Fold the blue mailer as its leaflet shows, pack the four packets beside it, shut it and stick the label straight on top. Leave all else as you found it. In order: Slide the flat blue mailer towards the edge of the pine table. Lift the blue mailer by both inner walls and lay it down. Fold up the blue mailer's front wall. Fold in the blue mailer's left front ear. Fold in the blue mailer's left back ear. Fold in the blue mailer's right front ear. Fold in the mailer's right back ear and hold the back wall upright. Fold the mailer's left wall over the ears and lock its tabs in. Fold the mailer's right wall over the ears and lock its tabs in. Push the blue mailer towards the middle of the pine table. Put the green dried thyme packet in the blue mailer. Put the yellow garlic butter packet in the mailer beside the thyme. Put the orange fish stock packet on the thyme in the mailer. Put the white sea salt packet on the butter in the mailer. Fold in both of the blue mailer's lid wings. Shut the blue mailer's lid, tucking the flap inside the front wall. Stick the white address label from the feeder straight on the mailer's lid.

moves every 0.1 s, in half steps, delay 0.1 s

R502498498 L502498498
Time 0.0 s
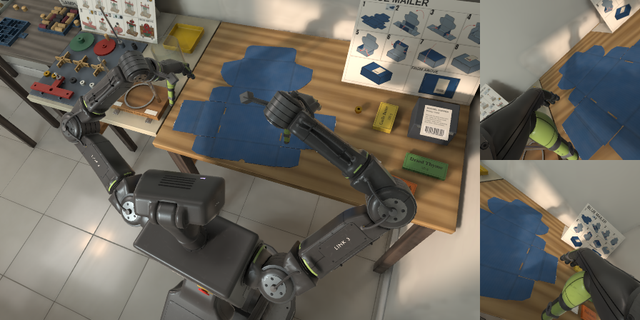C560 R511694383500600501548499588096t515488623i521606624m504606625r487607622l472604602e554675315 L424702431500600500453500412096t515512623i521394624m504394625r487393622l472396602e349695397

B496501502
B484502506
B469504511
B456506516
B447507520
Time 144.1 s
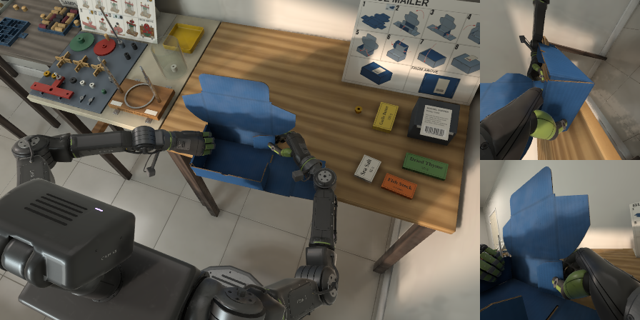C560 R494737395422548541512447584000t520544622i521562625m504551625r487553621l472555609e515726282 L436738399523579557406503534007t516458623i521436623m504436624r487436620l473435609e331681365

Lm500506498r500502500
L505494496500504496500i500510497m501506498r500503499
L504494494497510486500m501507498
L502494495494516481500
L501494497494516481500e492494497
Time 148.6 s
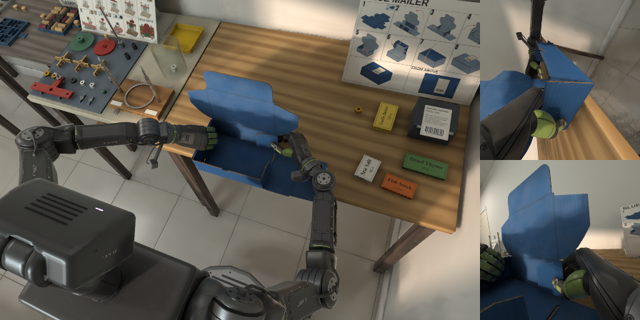C560 R496737396426548546518447583000t519543622i521561625m504551625r487553621l472555609e515726280 L438738404523579557408500538004t516457623i521438624m504438624r488438621l473435608e336677369

L502512495
L502516495
L503518497
L503518497
Lt506469483i500511496r500503499
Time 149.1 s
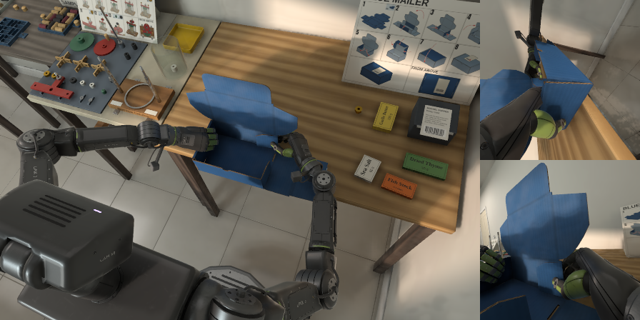C560 R496737396426548547518447583000t519543622i521561625m504551625r487553621l472555609e515726280 L438739404523578558407501537003t514456623i521438624m504438624r488438621l473435608e336679369

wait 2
R498496501t495504498i500495498m500497498 L503518497t503484493i500506498m500503499r500502500
R498492501t500501500i500499500m500499500 L505520496t499500500i499500500m500501500r500501500
Rt500498500i500502500m500502500r500502500l500502500 L507524495t500501500i500499500m500499500r500499500l500501500
Rt500496500i500504500m500504500r500505500l500505500 L509524494l500503500
Rt499497500 L504524494t501496499m500499500r500501500
L502524495i500503500m500503500
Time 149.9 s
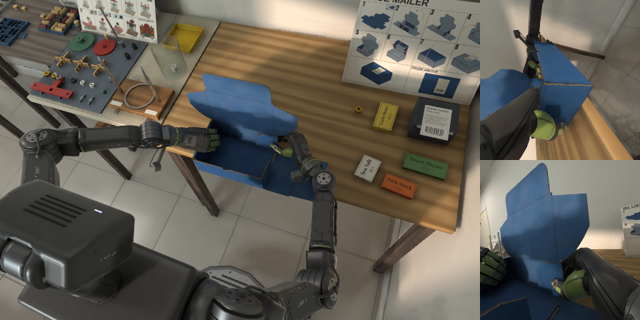C560 R496736396426548546518447583001t519541623i521563625m504552625r487554621l473556609e515726280 L440740404523579557407501537009t513462624i520438623m504438624r488438621l473436608e337680369

Ri500502500m500501500 L500526496t502492498i500506500m500504500
L498526496t503490497i500506500r500501500
L497526497t503488497i500504500
Lt504487496
Lt505485496
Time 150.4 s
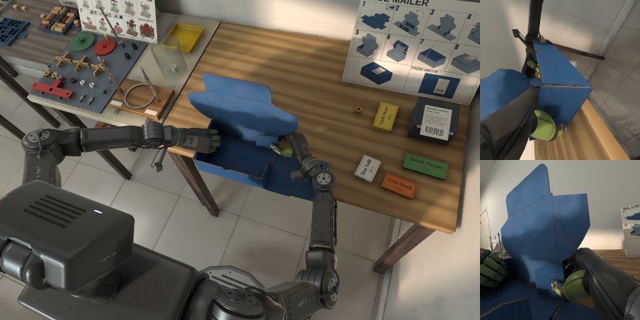C560 R496736396426548546518447583007t519538623i520567625m504555625r487558621l472560609e515726281 L440741403523580556407501536008t511465625i521443624m504441624r488439621l473438608e338680370

Lt505484495
Rt499500499 Lt506483494i500501499
Lt506483494i500502499
Rt499501499i500499500 Lt506482493
L500526496506500504500t507481493
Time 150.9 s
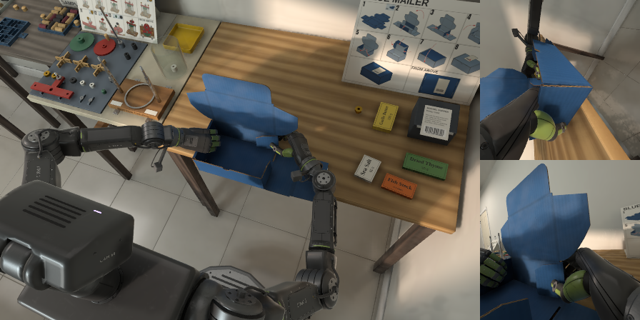C560 R496736396426548546518447583008t519538622i520567625m504555625r487558621l472560609e515726281 L440741403522580556407501536006t512463624i521443624m504441624r488439621l473438608e338680370

L500526496507496508500t507480493i500503499
L500526496508494510500t507480492
Rt500502500 L502526495508492510500t508479492i499504499
Lt508479492i499505499
Lt508478492m500501500
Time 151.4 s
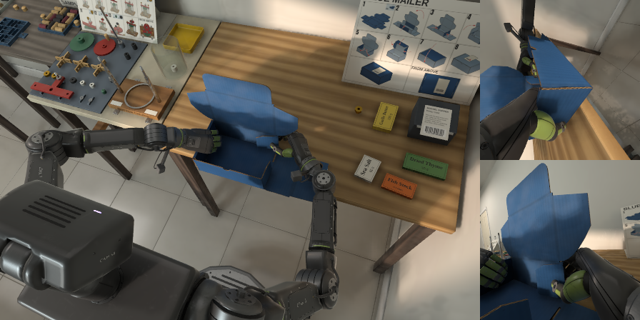C560 R496736396426548546517447583008t519538622i520566625m504555625r487558621l472560609e515726281 L440742403514579559405493531005t512461624i521442624m504441624r488439621l473438608e340683370

Rt500502500i501500501 Lt508478491i500506498
Rt500502500 Lt509477491
Lt509476490
Rt500502500 Li500507497
Ri500500499 Lt509475489
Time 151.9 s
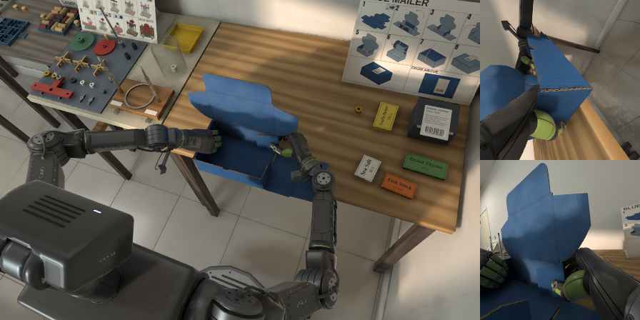C560 R496736396426548546518447583007t519538623i521566626m504555625r487558621l472560609e515726281 L440742404513579560405493531005t512461624i520442624m504441624r488439621l473438608e340683370

Rt500502499 Lt509474489i500508497
Ri499500499 Lm500502499
Rt499496500i499506500m500509500r500508500l500508500 L500520494t509477489i500505497m500498499r500497500l500496500
Rt497479501i499521500m500518500r500516500l500519500 Lt509498495i500489500m500485500r500489500l499484501
Rt496468500i500530499m500523500r500523500l500522500 Lt510516499i500474501m501467500r500474501l499473501
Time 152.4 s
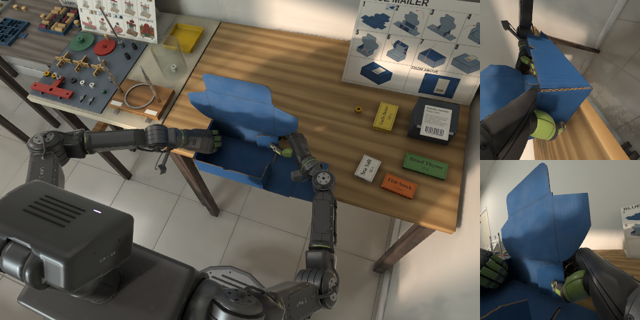C560 R496736396426548546517447583013t518536623i520569625m504560625r487562621l472564609e515726281 L440742404513579560405493531005t513460623i521441624m504439624r488438621l473436609e340683370

R501498497t496468499i500522499l500515500 Lt510524500i499467501m500471501l498477500
Rt497476498i501504500m500512500r500511500l501507500 Lt505527501i499466500m500484500r500482500l500487498
Rt499496500i500491501l500505500 Lt501524500i501468499l501496499
R500498500t501506501 Lt494515501i501473498m500501501
Rt501509501r500501500 Lt492507501i502481498
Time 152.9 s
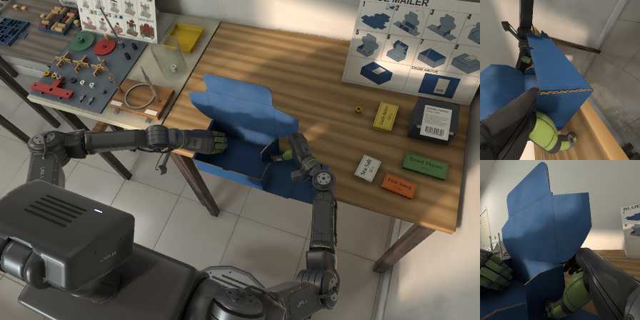C560 R496736396426548546518447583068t514502623i521587625m503583625r487583622l472585610e515726280 L441742403514579560405494531067t523492623i517409624m504410625r488411622l473411609e340683370

Rt501508501i500498500 Lt493502501
Rt501506501 Li504496500m500501500
R501498497 Li504501501
R510496494 Li505505502
R519494488 Lt499499500i505507502
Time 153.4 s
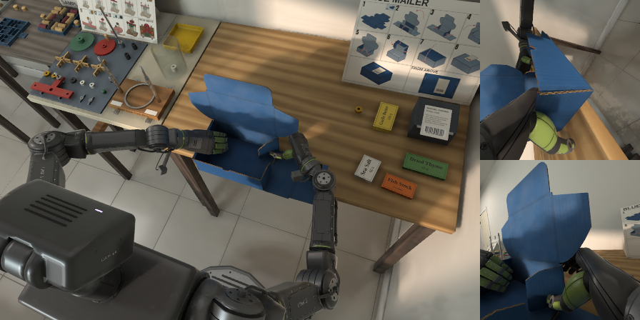C560 R496736396426548546517447583057t515511624i521584625m503583625r487584622l472586610e515726280 L441743403514579559405494531077t515496624i517397623m504411625r488410622l473409608e340684370

R523496486t499500500 L493518499504500505500t500494501i504508503m500501500r500503500l500503501
R524494486t500498500 L492516497503500503500t500488500i503512503m500503500
R536492481 L490502497499506498500t501484500i503515503m500504500
R546490475t500498500 L490488497496512491500
R551490471 L492482501499510492500t500494499i502510500m500504499r500504500l500503500e487476501
